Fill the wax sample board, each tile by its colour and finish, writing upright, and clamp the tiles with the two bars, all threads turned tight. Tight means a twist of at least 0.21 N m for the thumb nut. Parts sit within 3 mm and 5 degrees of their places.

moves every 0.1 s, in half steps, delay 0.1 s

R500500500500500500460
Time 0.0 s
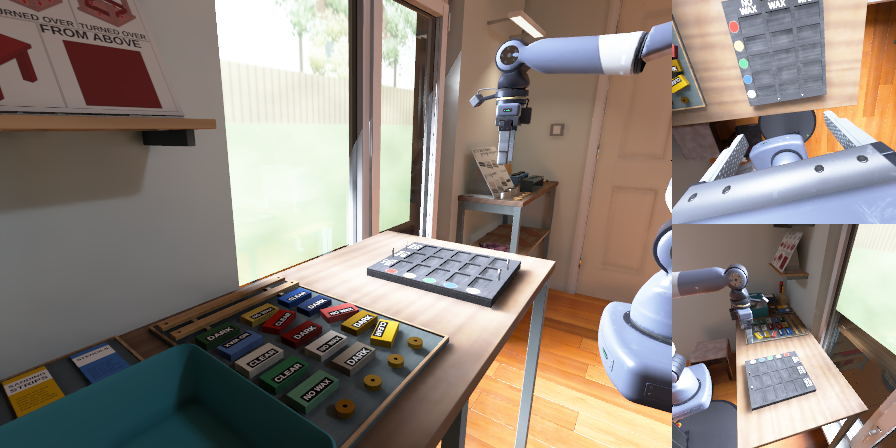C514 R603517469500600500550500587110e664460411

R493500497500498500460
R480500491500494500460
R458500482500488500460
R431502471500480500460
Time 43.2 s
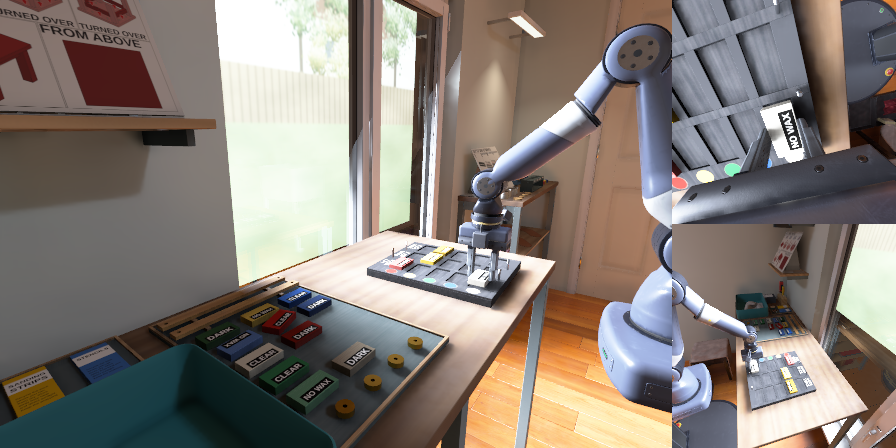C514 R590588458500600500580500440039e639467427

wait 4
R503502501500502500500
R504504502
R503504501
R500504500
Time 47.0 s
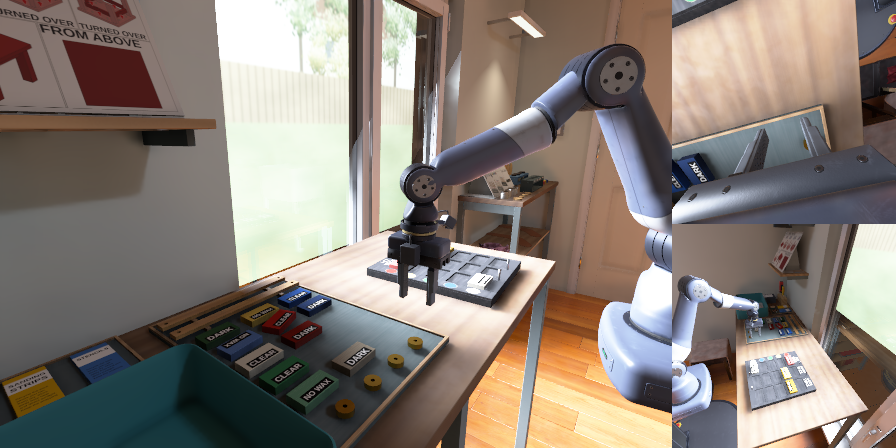C514 R538581411501600501578500438048e611480409

R414500422499502503500
R425500432
R435504444
R447512456
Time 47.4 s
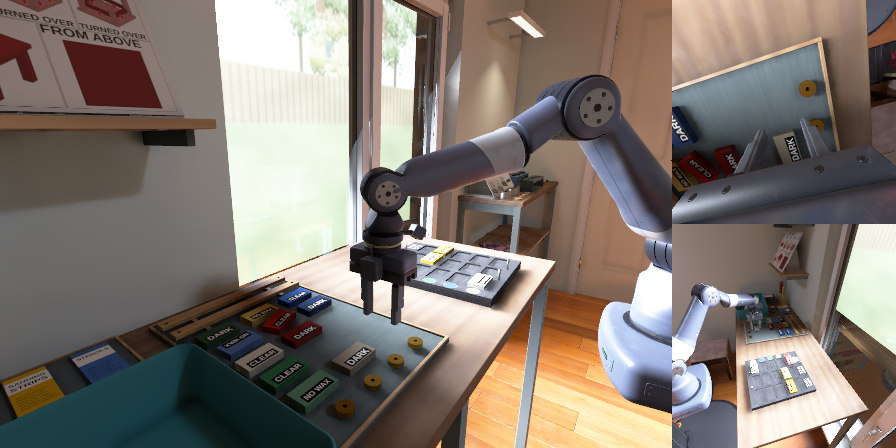C514 R519581394501600501578500437048e598492401

R459520462
R470526472
R483524485
R492518491
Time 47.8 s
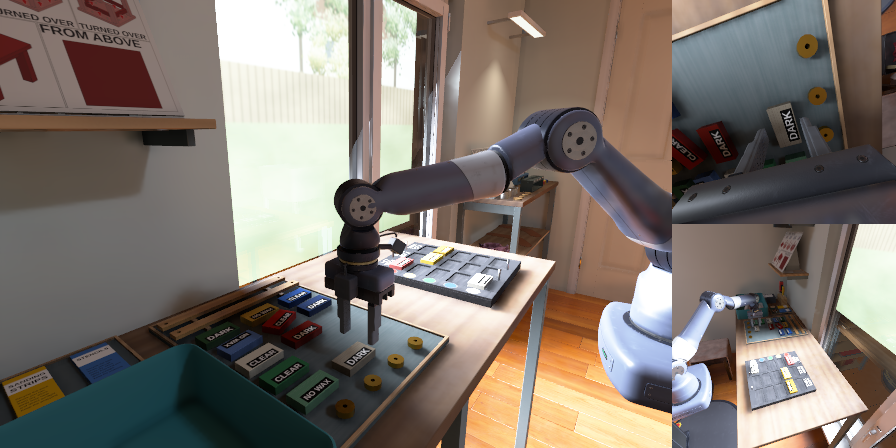C514 R510585386500600501578500437048e591504397

R498508497
R500502500
hold
R503500501
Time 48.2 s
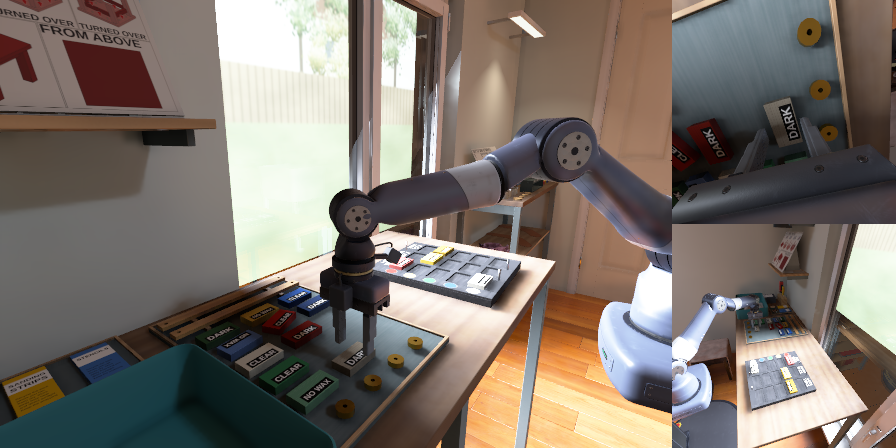C514 R508588385500600500578500437048e589506396

hold
R503498501
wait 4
R504496502
hold
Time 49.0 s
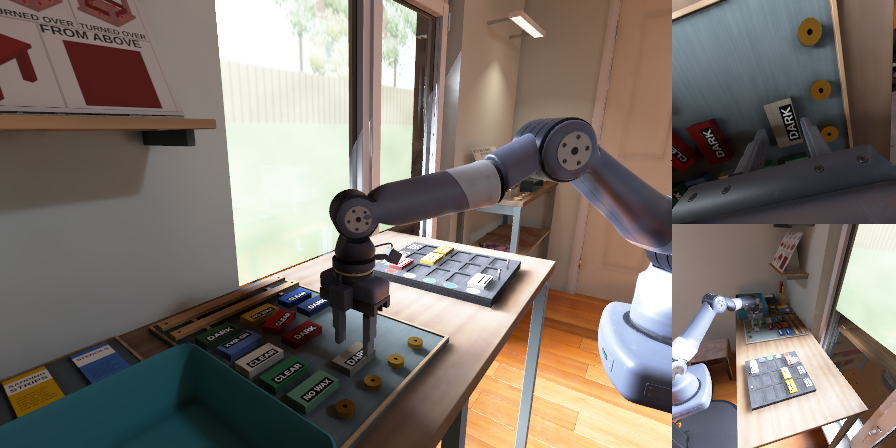C514 R508588385500600500578500437048e589506397

hold
hold
R503508501
R503516501
R503520501
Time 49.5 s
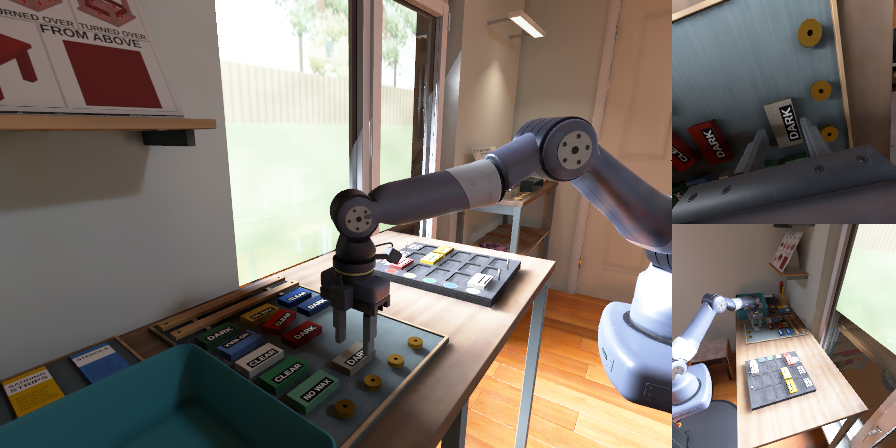C514 R509590385500600500578500437048e589506397

R503518501
R503514501
R503508501
hold
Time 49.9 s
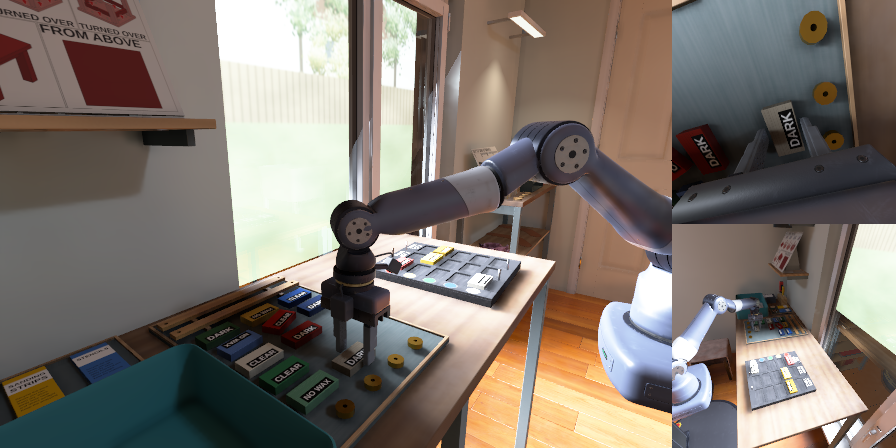C514 R509593385500600500578500437048e588507396

hold
R502498499500500500482
hold
R503498501
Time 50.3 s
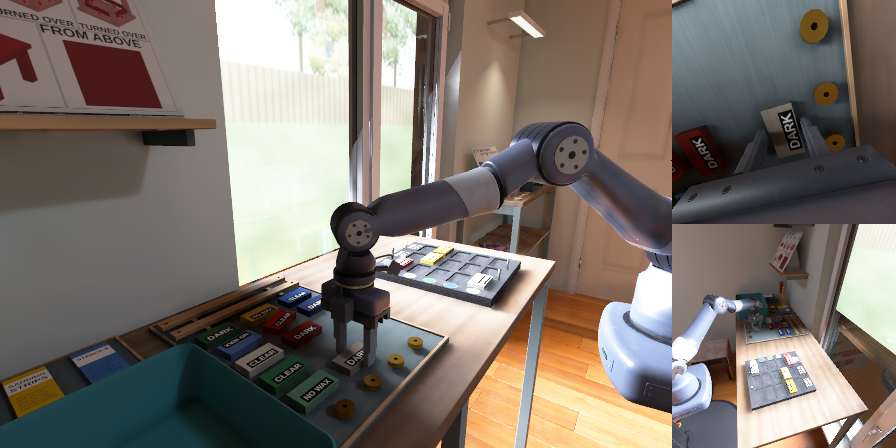C514 R509594385500600500578500437046e588508396

hold
hold
hold
R503488501
R505476504
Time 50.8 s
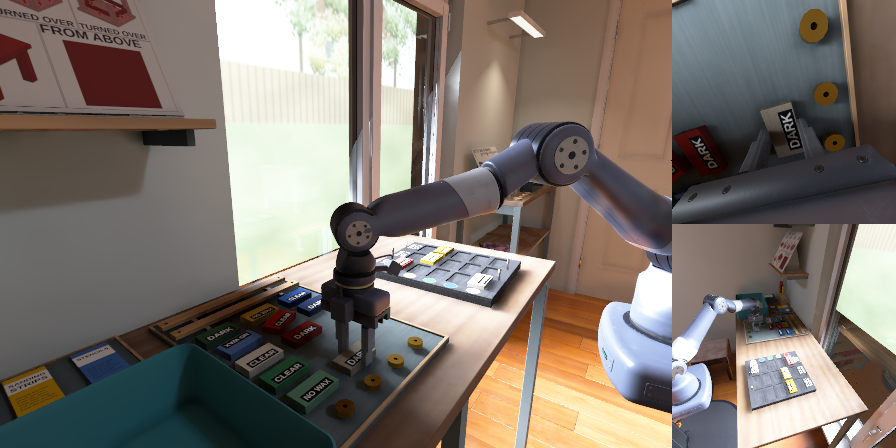C514 R509594385500600500578500437039e588508396

R516458514
R530444528
R552440550
R571450569
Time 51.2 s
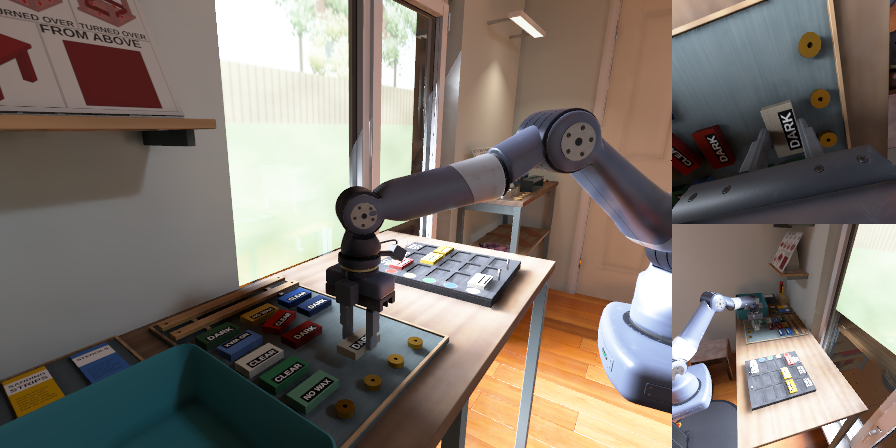C514 R512586388500600500578500437039e592501398

R585468583
R591486589500498500500
R596494593
R597496594
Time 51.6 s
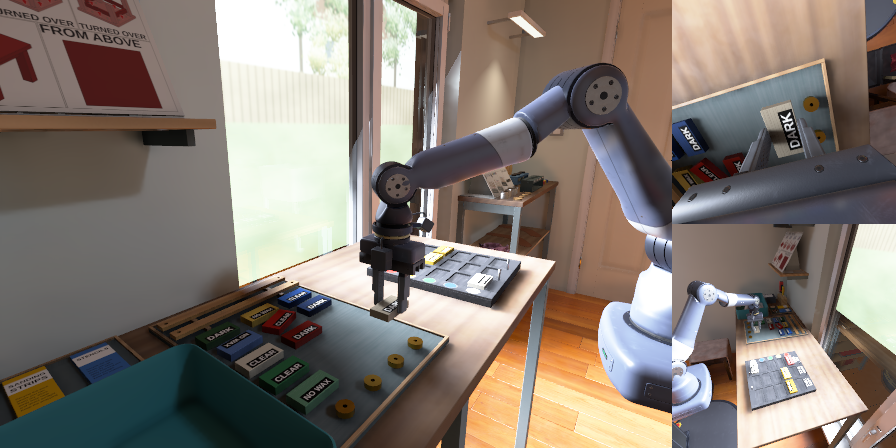C514 R528579405499600500578501438039e606484407

R596498593
R592498590
R593498592
R592498590
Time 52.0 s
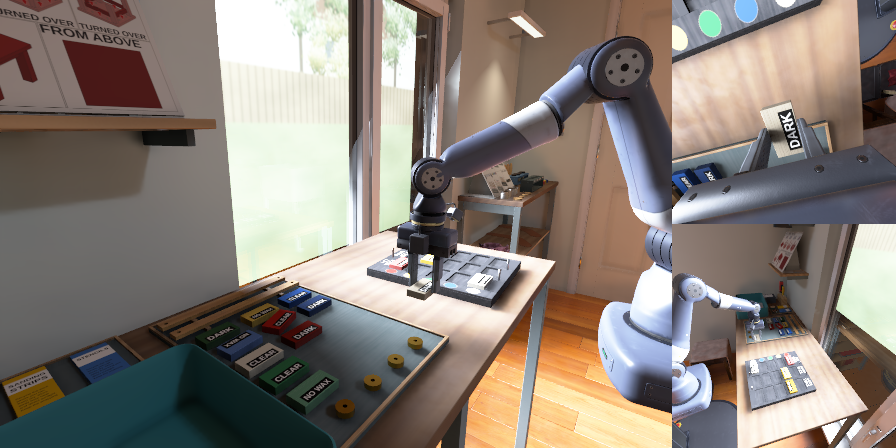C514 R549578425499600500578501438039e620474415

R592500590499498498500
R592500590
R593498592
R593498592
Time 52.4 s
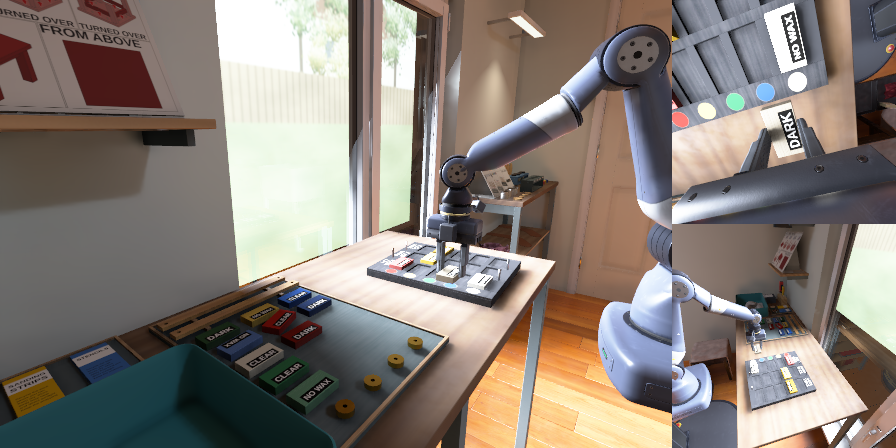C514 R569579445499600499579500438039e632468421

R594498594
R594500594
R592500590502498499500
R590498592
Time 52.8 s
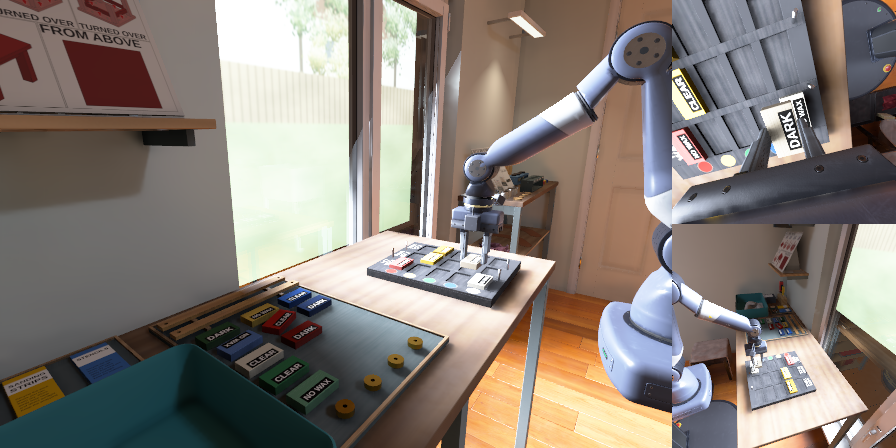C514 R589579465499600499579500438039e642466427

R584498586
R576502577
R563510564
R552520554
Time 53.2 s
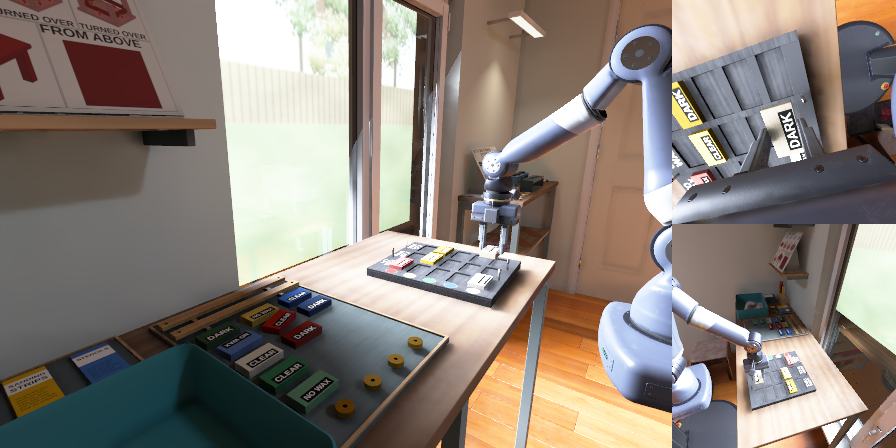C514 R608579483499600499579500439039e648466432

R540528543
R530532531
R519526519
R509518511
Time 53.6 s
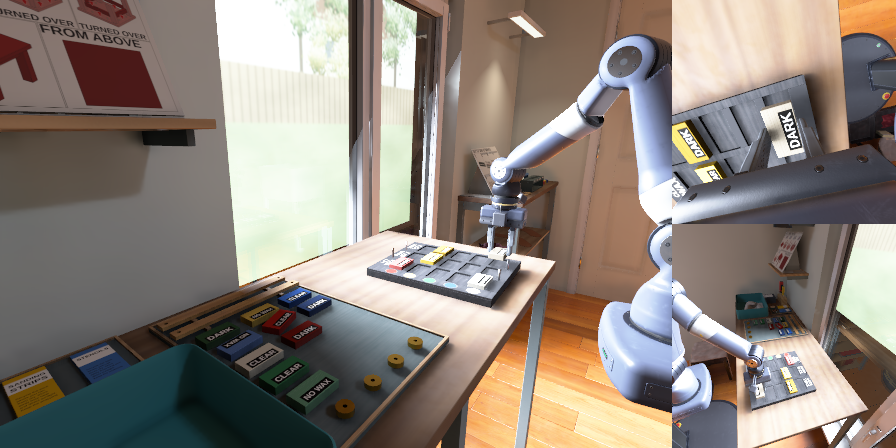C514 R617584493499600500579500439039e649468439

R504510502
R500506500
hold
hold
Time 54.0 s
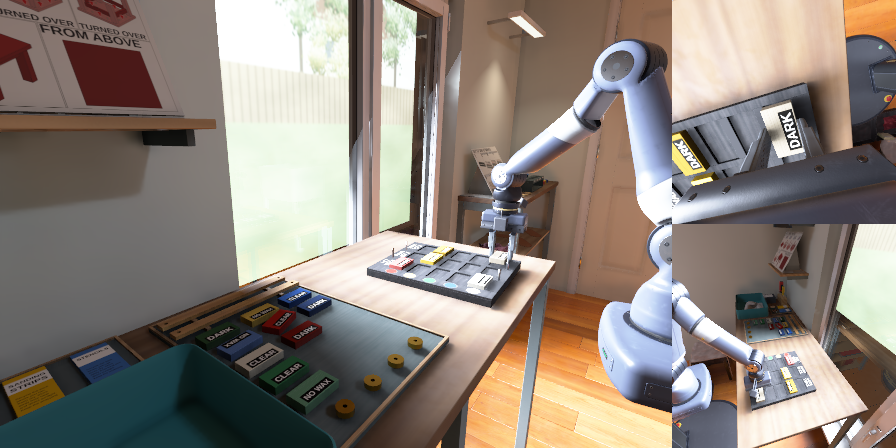C514 R618587494500600500579500439039e648469442

hold
hold
hold
R499500498
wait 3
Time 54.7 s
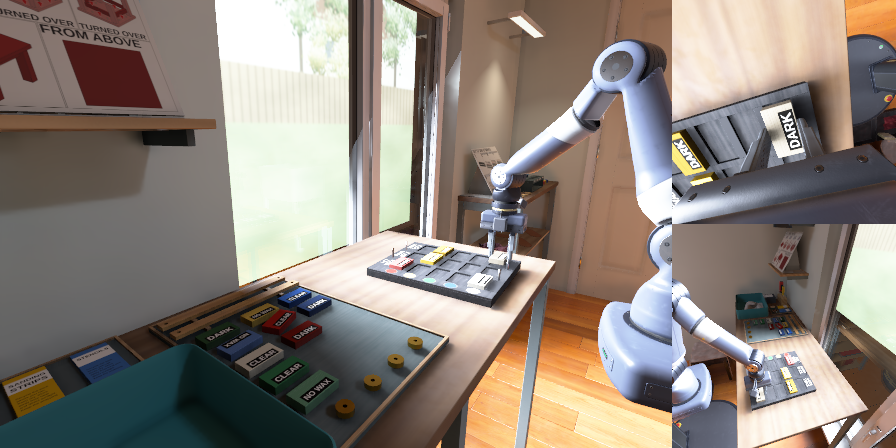C514 R618588494500600500579500439039e648469442

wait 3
R500502500
R500506500502500499500
R501508502
R502506499
R502506499
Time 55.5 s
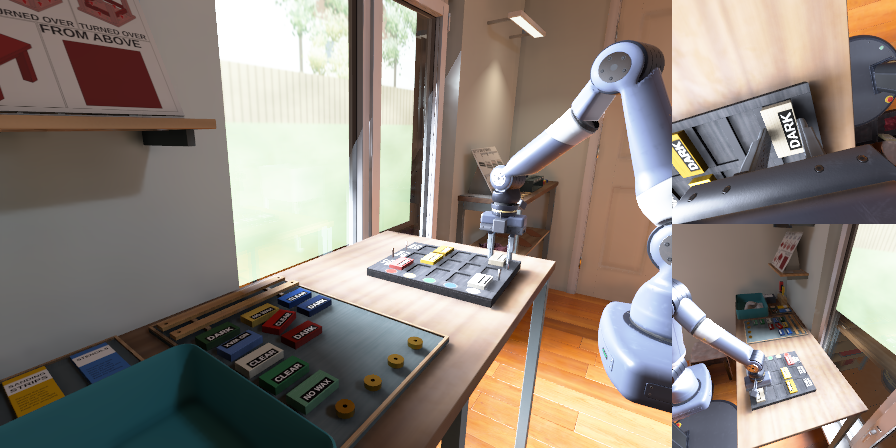C514 R618589494500600500579500439039e647470442

R500506500
R500506500
R500504500
R502502499
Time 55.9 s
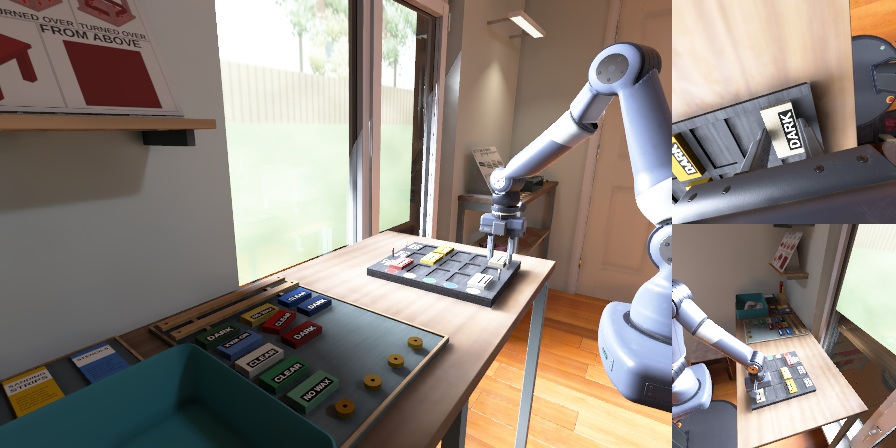C514 R618590494500600501579500439039e647470443

hold
hold
R502500499500500500510
R500500500500500500506
hold
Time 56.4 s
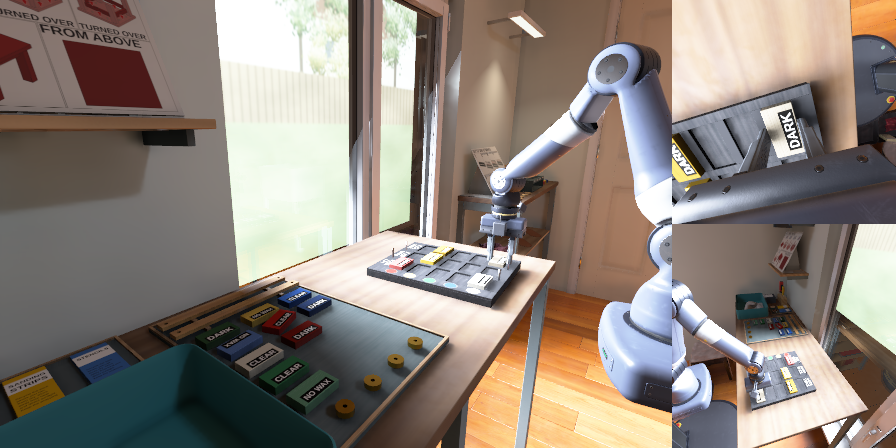C514 R618591494500600501579500439045e647470443

hold
hold
hold
R502496499
R502486499e500488500
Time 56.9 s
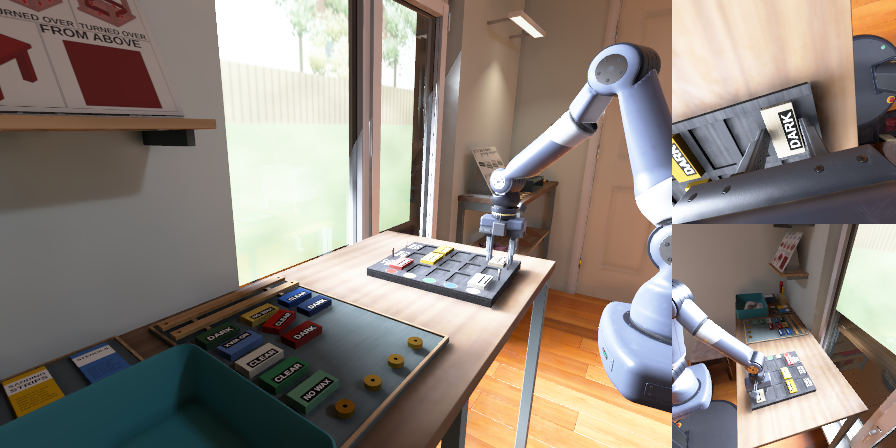C514 R618591494500600501579500439045e647470443

R502474499e498474501
R501462502e499462503
R500454500e502458499
R500446500e503454493
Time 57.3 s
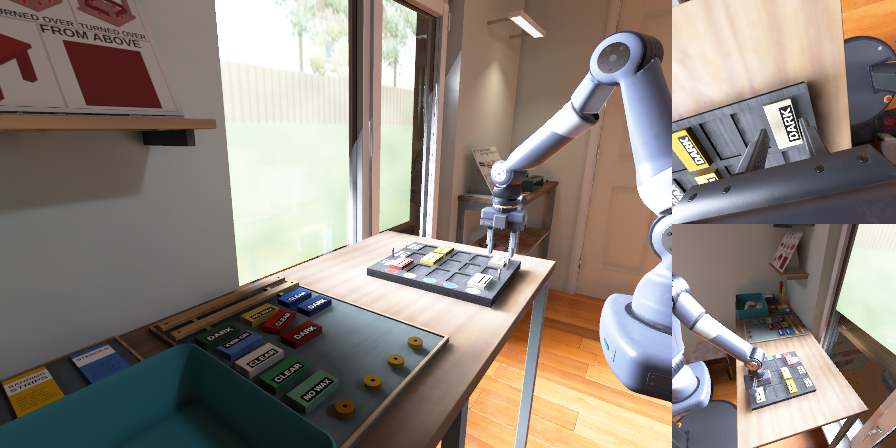C514 R618584494500600501579500439045e647465443

R502452499e502458496
R502458499e500460500
R502460499e500460500
R500460500e500460500
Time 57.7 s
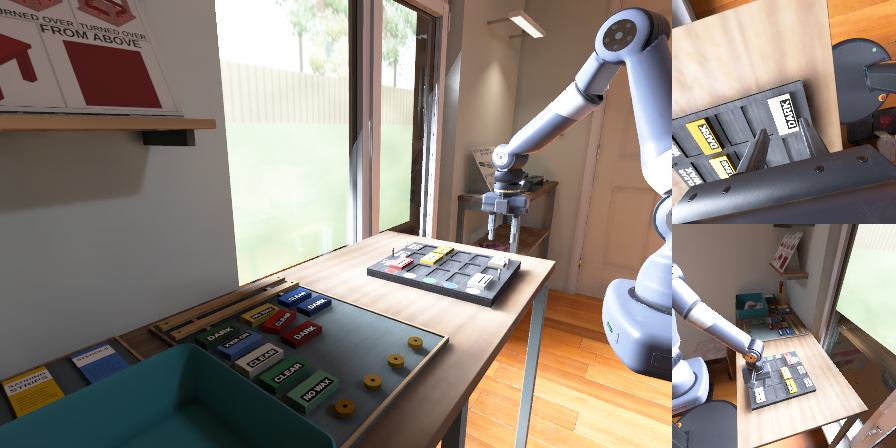C514 R618574494500600501579500439045e648456442

R500458500e500458500
R500460500e498460501
R502460499e498460501
R502456499e500458500
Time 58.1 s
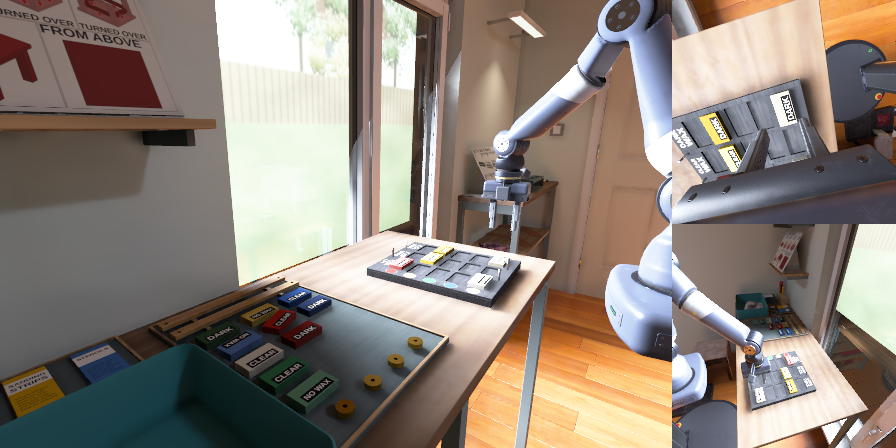C514 R618565494500600501579500439045e648447442

R502456499e500458500
R500458500e498458501
R500464500e496460505
R500474500e495466508
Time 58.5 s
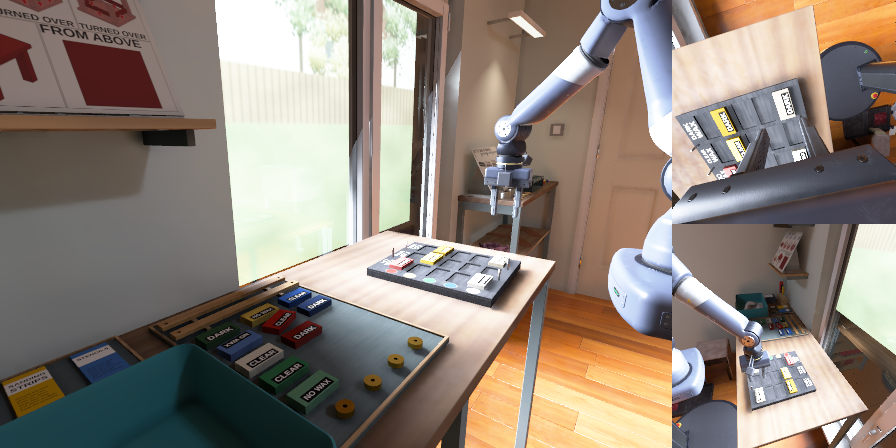C514 R618556494500600501579500439045e648437442

R502486499e497480507
hold
hold
hold
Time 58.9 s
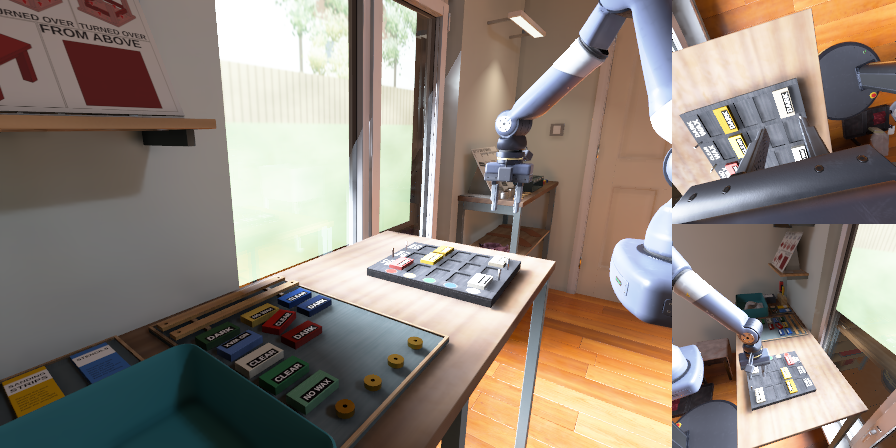C514 R618553494500600501579500439045e647433444

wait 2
R500498500 B502500504
B507499513
B514499525
B521499537
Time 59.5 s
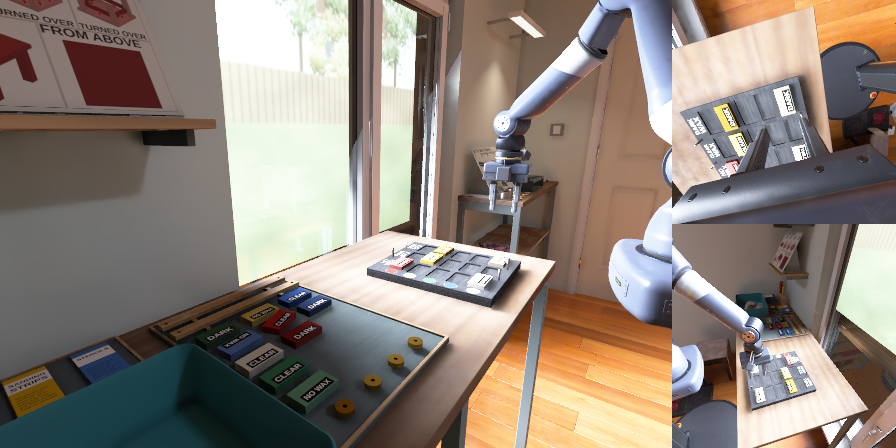C514 R614553493500600501581501441045e643433444

B527498549
B533498559
B536498565
B539499572
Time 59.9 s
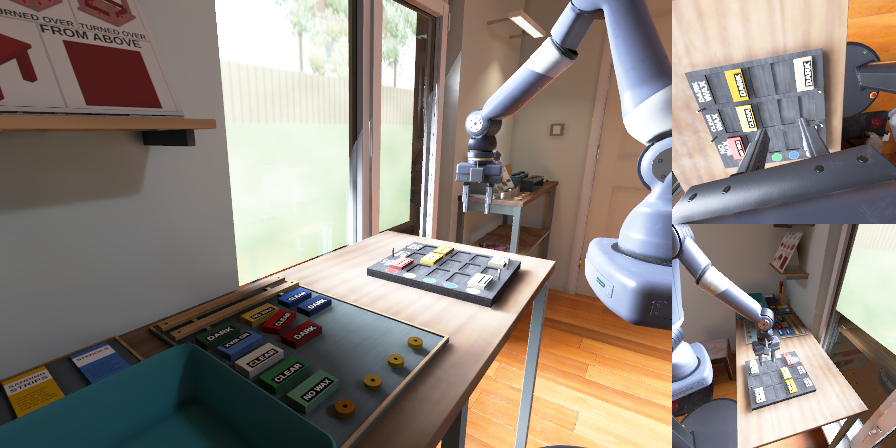C514 R593553490500600501588500452045e630433444

B541499576
B541499575
B541498573
B539498570
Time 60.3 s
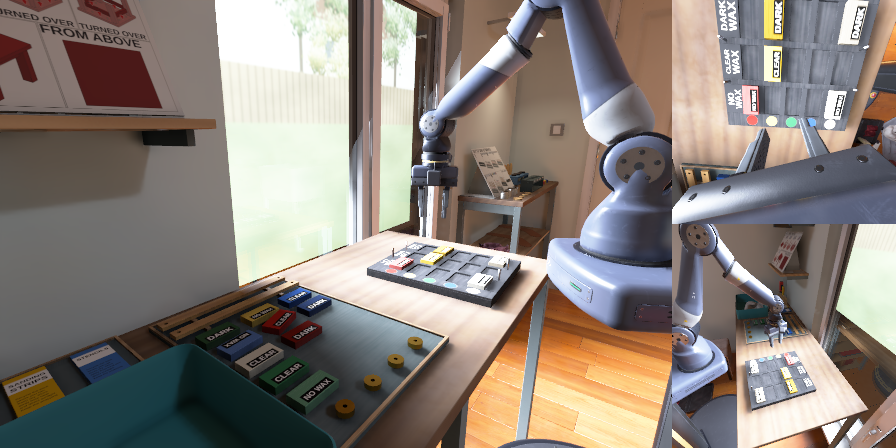C514 R560553476500600501596500473045e606433440

B535498564
B531499556
B526499547
B520499536
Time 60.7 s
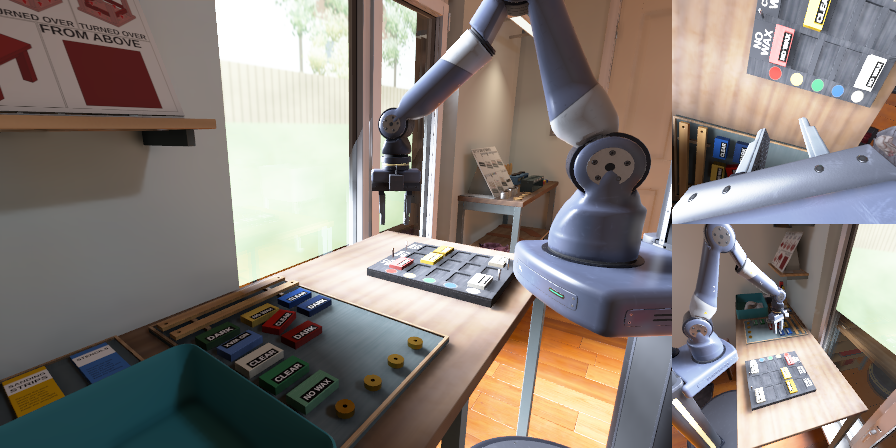C514 R534553459500600501600500492045e586433433

B512499522
B505499510
hold
hold
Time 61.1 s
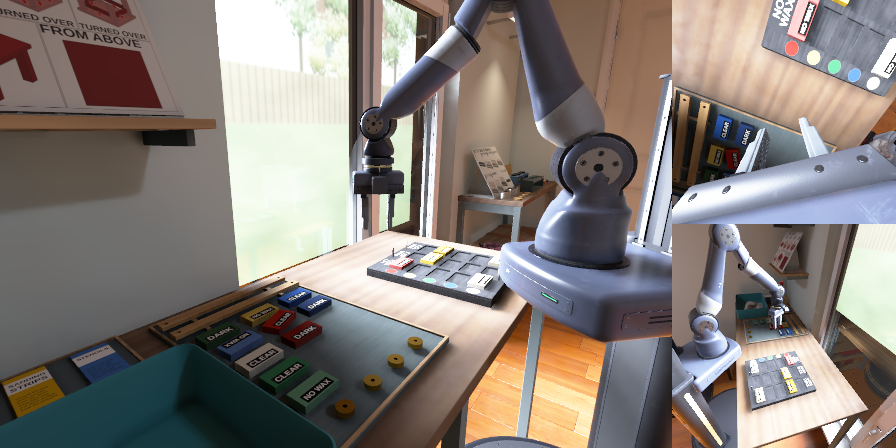C514 R525553451500600501600500500045e579433429

hold
hold
R493500490500504500503
R481500479500510500500
